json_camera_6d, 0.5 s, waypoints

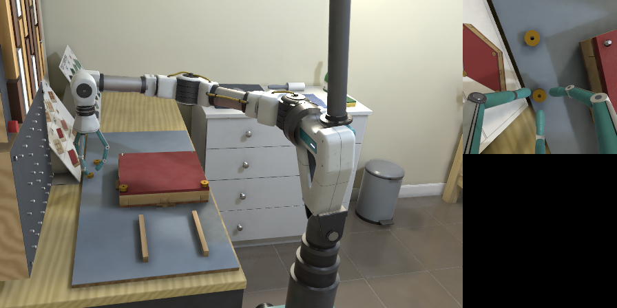R -488 50 1537, -7 90 43, 81 30 -49, 37, tips 0 -25 200, 22 12 199, -22 13 199. Base. Camera 784, 7 -90 -43
{"arm": {"position": [-0.488, 0.050, 1.537], "rotation": [0.575, -0.315, 0.755, 0.815, 0.303, -0.495], "gripper": 0.037, "thumb": [0.000, -0.025, 0.200], "index": [0.022, 0.012, 0.199], "middle": [-0.022, 0.013, 0.199]}, "base": [0.000, 0.000, 0.000]}

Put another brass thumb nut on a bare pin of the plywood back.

{"arm": {"position": [-0.490, 0.069, 1.546], "rotation": [0.575, -0.314, 0.755, 0.815, 0.304, -0.494], "gripper": 0.037, "thumb": [0.000, -0.025, 0.200], "index": [0.022, 0.012, 0.200], "middle": [-0.022, 0.013, 0.199]}, "base": [0.000, 0.000, 0.000]}
